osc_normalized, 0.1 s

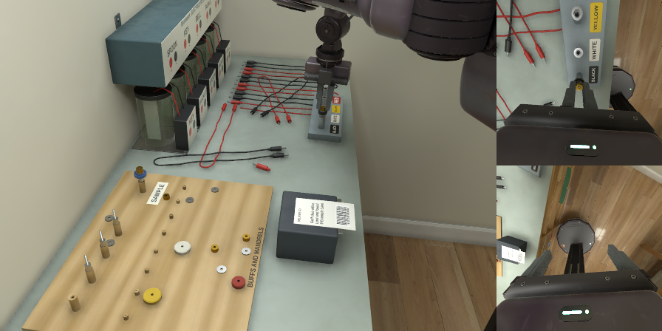R 300 -69 323, 0 0 -100, 0 -100 0, 110. L 565 113 93, 0 0 -100, -58 -81 0, 13. Base. Camera -377 631 635, 78 -25 -58, -30 -95 1

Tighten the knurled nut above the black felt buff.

[0.000, 0.000, 0.000, 0.000, 0.000, 0.000, -1.00, 0.001, -0.003, -0.001, -0.001, 0.001, -0.026, 0.99, 0.000, 0.000, 0.000]
